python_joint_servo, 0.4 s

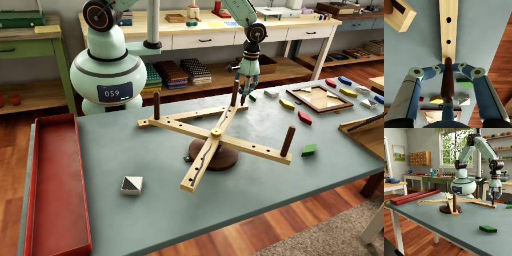R joints -59 46 86 -11 43 -84, 280 499 860, 2 1 -100, -87 50 -1, 12, tips 0 -14 145, 13 7 145, -11 7 145. Torso joints 279. Base. Camera 1099 -121 1371, -74 35 -58, 39 92 6
arm.servo_j([-1.027, 0.808, 1.498, -0.183, 0.753, -1.461])
arm.gripper.move(0.012)
arm.move_thumb(0.000, -0.014, 0.145)
arm.move_index(0.013, 0.007, 0.145)
arm.move_middle(-0.011, 0.007, 0.145)
torso.move(0.279)
base.move(0.000, 0.000, 0.000)

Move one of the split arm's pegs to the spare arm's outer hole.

arm.servo_j([-1.025, 0.827, 1.496, -0.187, 0.735, -1.458])
arm.gripper.move(0.016)
arm.move_thumb(0.000, 0.009, 0.131)
arm.move_index(-0.016, -0.010, 0.122)
arm.move_middle(0.018, -0.008, 0.123)
